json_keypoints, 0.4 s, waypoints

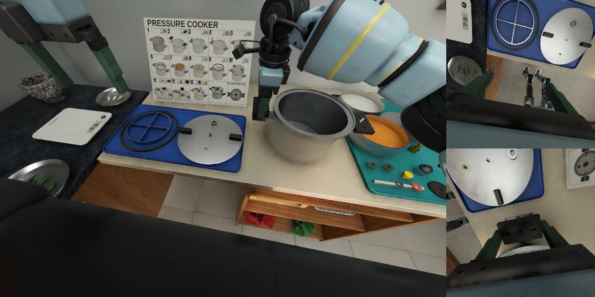R 570 -35 138, 1 0 -100, 100 2 1, 79. L 398 304 271, 0 0 -100, 0 -100 0, 110. Base. Camera 179 13 421, 59 11 -80, 18 -98 0
{"right": {"points": [569.0, -35.0, 257.7, 520.7, -35.6, 137.1, 620.1, -33.8, 138.3]}, "left": {"points": [398.4, 303.7, 390.7, 398.5, 238.8, 270.6, 398.5, 368.8, 270.7]}, "base": [0.0, 0.0, 0.000]}

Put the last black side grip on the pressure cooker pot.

{"right": {"points": [569.0, -35.0, 245.7, 525.7, -35.5, 125.2, 615.1, -33.9, 126.3]}, "left": {"points": [398.0, 303.6, 390.8, 398.0, 238.6, 270.8, 398.0, 368.6, 270.8]}, "base": [0.0, -0.1, 0.000]}
